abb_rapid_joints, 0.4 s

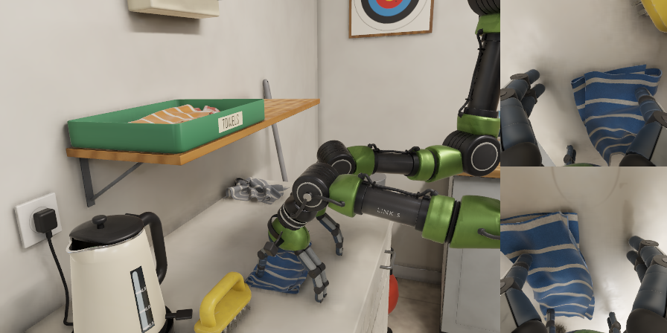R joints -36 2 96 -18 -65 -151, 463 21 14, -4 -1 -100, -99 -16 4, 126, tips 0 -84 137, 12 71 143, -12 72 143. L joints -2 -12 111 7 -62 169, 445 199 15, -4 1 -100, 98 -20 -4, 126, tips 0 84 137, 12 -70 144, -12 -66 145. Torso joints 759. Base. Camera 164 905 482, 44 -86 -26, -89 -44 -5
T_ROB_R: MoveAbsJ [-35.9,2.1,96.2,-17.7,-64.7,-150.9], vmax, fine, tool0;
T_ROB_R: g_MoveTo 126.1;
T_ROB_R: Set_thumb [0.0,-83.9,136.7];
T_ROB_R: Set_index [11.5,71.1,143.2];
T_ROB_R: Set_middle [-11.5,71.5,143.1];
T_ROB_L: MoveAbsJ [-1.8,-12.0,110.8,6.8,-61.7,169.1], vmax, fine, tool0;
T_ROB_L: g_MoveTo 126.1;
T_ROB_L: Set_thumb [0.0,83.9,136.7];
T_ROB_L: Set_index [11.5,-69.6,143.7];
T_ROB_L: Set_middle [-11.5,-65.8,145.3];
Set_torso [759.4];
Set_base [0.0,0.0,0.0];

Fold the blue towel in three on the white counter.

T_ROB_R: MoveAbsJ [-36.7,0.9,97.5,-18.5,-64.7,-150.0], vmax, fine, tool0;
T_ROB_R: g_MoveTo 113.4;
T_ROB_R: Set_thumb [0.0,-65.9,145.1];
T_ROB_R: Set_index [11.5,64.5,146.5];
T_ROB_R: Set_middle [-11.5,63.7,146.7];
T_ROB_L: MoveAbsJ [-1.4,-13.5,112.0,7.2,-61.0,168.5], vmax, fine, tool0;
T_ROB_L: g_MoveTo 113.6;
T_ROB_L: Set_thumb [0.0,65.8,145.3];
T_ROB_L: Set_index [11.5,-64.6,146.5];
T_ROB_L: Set_middle [-11.5,-64.5,147.0];
Set_base [0.2,0.0,0.0];
